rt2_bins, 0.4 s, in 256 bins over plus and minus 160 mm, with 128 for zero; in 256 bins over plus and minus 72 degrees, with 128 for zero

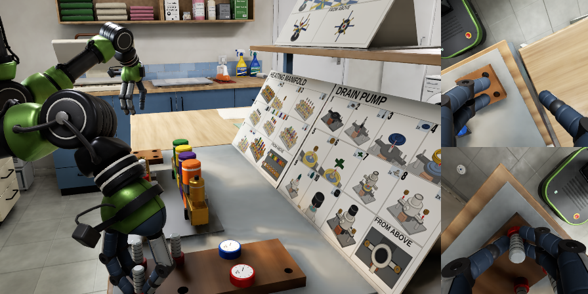R 391 -331 56, 0 0 -100, -76 65 0, 10, tips 0 -13 145, 12 14 147, -12 14 146. L 410 430 163, 0 0 -100, 51 86 0, 60, tips 0 39 145, 12 -38 147, -12 -38 147. Base. Camera 404 -755 377, 23 93 -30, 97 -25 -2

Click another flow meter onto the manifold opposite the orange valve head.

0 128 131 168 128 128 129 255 128 131 127 128 126 128 128 125 127 128 128 128 128 128 128 133 128 128 128 128 128 128 128 128 128 128 128 128
